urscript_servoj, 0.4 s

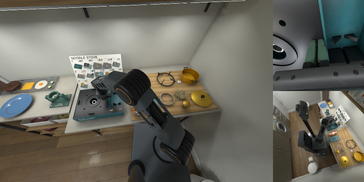R joints -55 43 87 1 49 43, 355 430 88, 0 1 -100, 21 -98 -1, 4. Torso joints 478. Base. Camera 11 171 715, 57 4 -82, 7 -100 0
servoj([-0.9671, 0.7528, 1.5210, 0.0095, 0.8627, 0.7471])
rq_move(245)
set_torso([0.478])
set_base([0.000, 0.000, 0.0000])

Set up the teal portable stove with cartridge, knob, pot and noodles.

servoj([-0.9726, 0.7544, 1.5179, 0.0001, 0.8589, 0.7672])
rq_move(205)
set_base([0.000, 0.000, 0.0002])
